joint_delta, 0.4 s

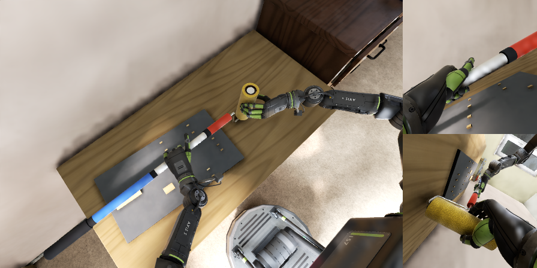R joints 68 63 -79 97 -29 19 20, 595 -205 944, 94 24 -25, -26 96 -6, 54, tips 15 13 124, 22 83 125, 4 82 126, -12 82 122, -27 87 110. L joints 88 37 -119 95 -23 -44 133, 646 107 884, 63 -30 -72, -73 9 -68, 0, tips 64 -97 78, 21 -32 68, 5 -31 58, -11 -30 51, -28 -39 66. Torso joints 362. Base. Camera 387 213 1668, 29 -25 -92, -66 -76 0

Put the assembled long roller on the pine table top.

R499501502500501501498502t500498500i500502500m500502500r500502500l500501500 L507498494502513497486500t500502502i500499496m500496499r500498498l499499497 B500500500
